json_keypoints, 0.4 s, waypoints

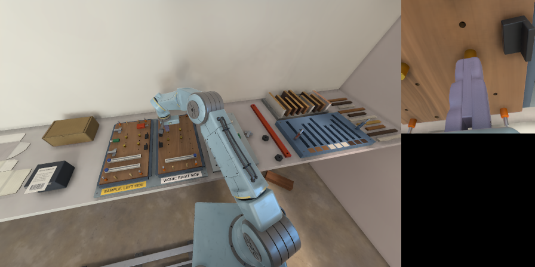R 574 399 40, 0 0 -100, -21 98 0, 0. Base. Head 2 49. Camera 15 185 656, 65 2 -76, 3 -100 0
{"arm": {"points": [573.6, 398.6, 160.2, 575.8, 389.3, 40.2, 571.5, 408.8, 40.3]}, "base": [0.0, 0.0, 0.000], "head": [0.026, 0.863]}

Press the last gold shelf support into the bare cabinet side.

{"arm": {"points": [573.8, 374.7, 173.0, 577.3, 350.5, 53.1, 567.3, 396.4, 52.8]}, "base": [-0.2, 0.6, 0.000], "head": [0.025, 0.862]}
